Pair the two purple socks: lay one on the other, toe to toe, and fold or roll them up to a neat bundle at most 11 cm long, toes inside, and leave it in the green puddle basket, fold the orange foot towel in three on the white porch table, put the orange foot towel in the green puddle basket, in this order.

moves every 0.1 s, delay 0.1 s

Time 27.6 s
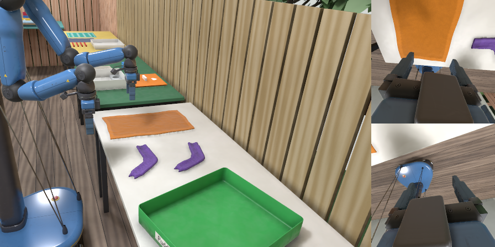C525 R409645529500600500531500405094e334611539 L434644629500600500531500405094e355599636

hold
B501498500
B505494500
B511488501
B517481501
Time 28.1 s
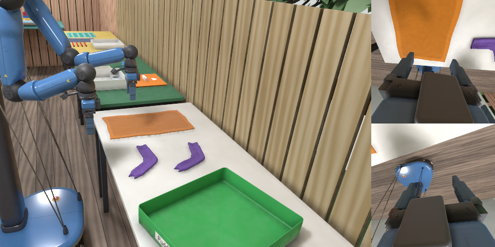C525 R409644529500600500531500405094e335611538 L435644629500600500531500405094e357599635

B522475501
B526470501
B529467501
B532464501
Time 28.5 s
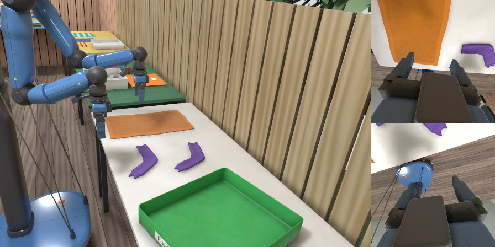C525 R422644522500600500532500405094e347611532 L447644622500600500532500405094e368599629

B534461501
B535459502
B535459502
B536459501
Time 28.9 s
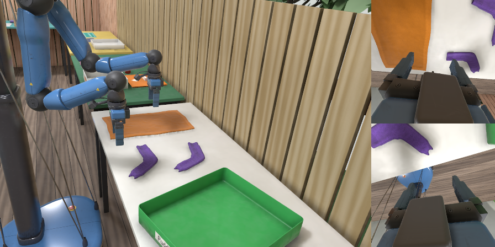C525 R445644509500600500532500405094e367611520 L469644609500600500532500405094e388599617

B535460501
B533462501
B530466501
B527470501
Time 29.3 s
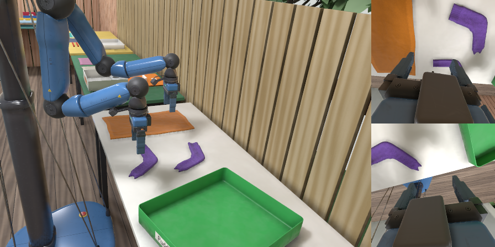C525 R465645498500600500532500405094e387611508 L489645598500600500532500405094e408599605

B523474501
B519478501
B513484501
B508491501
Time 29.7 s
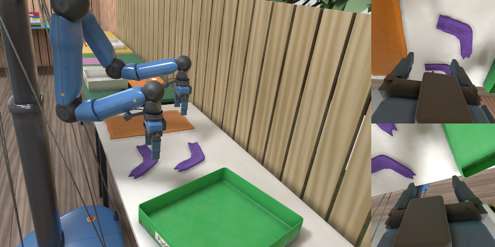C525 R478645491500600500533500405094e402611500 L502645591500600500533500406094e422599597

B503497500
hold
hold
hold
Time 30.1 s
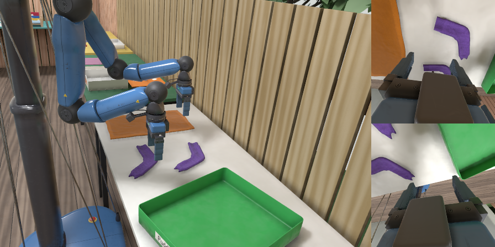C525 R480645490500600500533500405094e404611499 L503644590500600500533500406094e425599596

hold
hold
hold
hold
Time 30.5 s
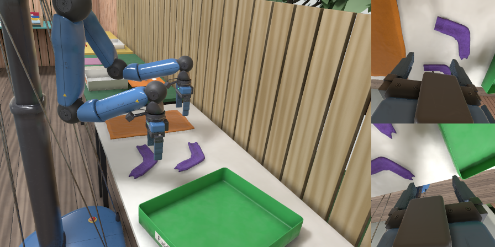C525 R480645490500600500533500405094e404611499 L503645590500600500533500406094e425599596

hold
hold
R496499504500504497460 L492499499500499499460
R492499509500508495460 L484499496500499499460
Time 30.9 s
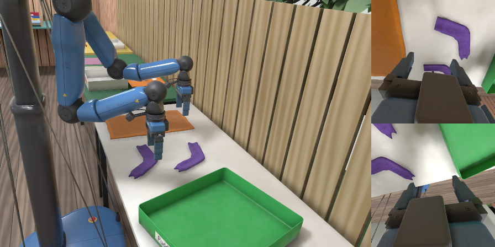C525 R480644490501600500532500405094e404611499 L503644590500600500533500406094e425599596

R484497516501513497460 L472497493499498499460
R478496522502519499500 L460496492499496498500
R475496526502522500460 L454496491499496497500
R474496528502523500465 L452496490499496497460
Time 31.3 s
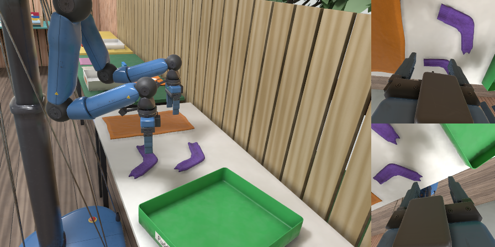C525 R472643498505600500508500400068e394610498 L489643587503600499537498407076e413605596

R475496528502524501500 L452497489499495497471
R476496527502524502500 L452497489498495496500
R477496526502523502500 L455497490498496497500
R478496525502521501500 L458497491499497498500
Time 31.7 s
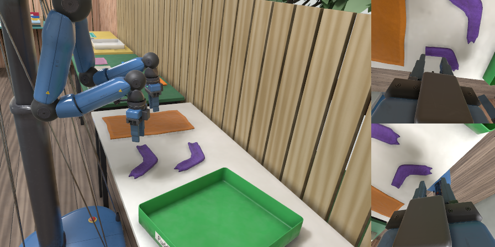C525 R461642510504600501472502404040e385607491 L467641582510599497543493410040e391611597

R483497519501516501500 L469498493499497500500
R489499512501510501500 L480499496
R495500505501505500500 L491499498500499501500
hold
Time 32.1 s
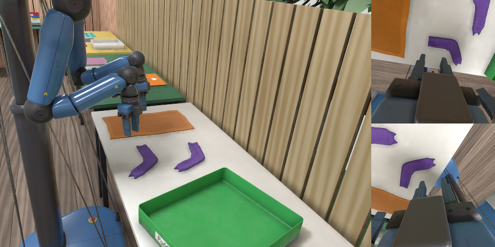C525 R454641517503600501454503411040e384606483 L456641579511599497546492412040e378612600

hold
hold
L500500500
R500503501e502504500 L499503500e500503500
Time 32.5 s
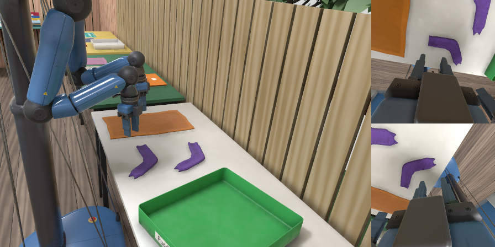C525 R454641517503600502452503412040e383605483 L455641579510599497547493412040e377612600

R500509501e502510500 L500509500e500509500
R500515500e501516500 L500515500e500516500
R500520500e500520500 L501520500e500520500
R500524500e499521500 L500525500e499521500
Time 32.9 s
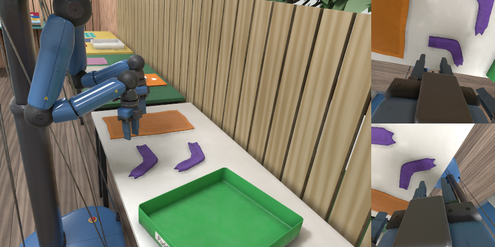C525 R454646517503600502452503412040e383609483 L455646579510599497547493412040e377616600

R500525500e499520500 L500526500e498521501
R500522500e500520500 L500522500e499520500
R500520500e500520500 L499520500e500520500
R500519500e501520500 L500519500e500520500
